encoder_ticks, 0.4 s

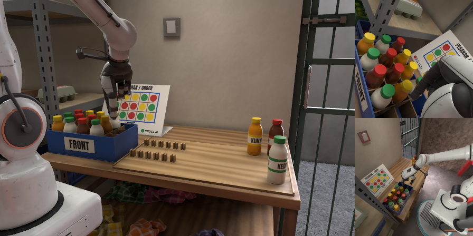R joints -2 -8 129 32 46 -89, 495 127 172, 1 1 -100, 66 75 1, 29, tips 22 32 176, 22 102 178, 9 62 98, -14 58 86, -31 57 78. Torso joints 466. Camera -200 -496 379, 86 45 -25, 46 -89 0
2030,1957,3518,2413,2576,1030,29,22,32,176,22,102,178,9,62,98,-14,58,86,-31,57,78,466

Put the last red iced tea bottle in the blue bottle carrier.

2162,2017,3455,2399,2595,1022,30,21,31,176,21,102,178,9,62,105,-14,56,92,-30,55,85,466
